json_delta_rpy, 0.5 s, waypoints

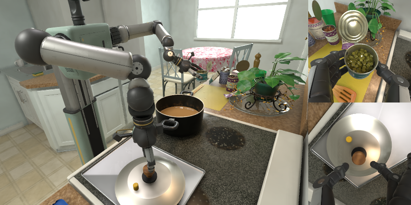R 622 -386 112, 1 0 -100, -65 76 -1, 50, tips 0 -34 145, 23 102 129, 0 33 147, -23 101 131. L 644 325 180, 82 19 -55, 23 -97 0, 62, tips 0 42 145, 23 -36 147, 0 -38 147, -23 -34 147. Base. Camera 850 -762 550, -40 80 -45, 91 42 -6

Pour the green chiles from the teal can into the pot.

{"right": {"position": {"x": 0.1, "y": -0.8, "z": -0.6}, "rotation": {"roll": 0.1, "pitch": 0.0, "yaw": 0.0}, "grip": 0.40, "thumb": {"thumb_x": 0.0, "thumb_y": -0.3, "thumb_z": 0.0}, "middle": {"middle_x": 0.0, "middle_y": 0.1, "middle_z": -0.1}, "ring": {"ring_x": 0.0, "ring_y": 2.3, "ring_z": -2.2}}, "left": {"position": {"x": -18.8, "y": -135.1, "z": 16.6}, "rotation": {"roll": -0.1, "pitch": 0.5, "yaw": -8.3}, "grip": 0.38, "thumb": {"thumb_x": 0.0, "thumb_y": -10.1, "thumb_z": -0.9}, "index": {"index_x": 0.0, "index_y": 5.2, "index_z": -0.6}, "middle": {"middle_x": 0.0, "middle_y": 3.9, "middle_z": -0.8}, "ring": {"ring_x": 0.0, "ring_y": 5.7, "ring_z": -0.9}}}
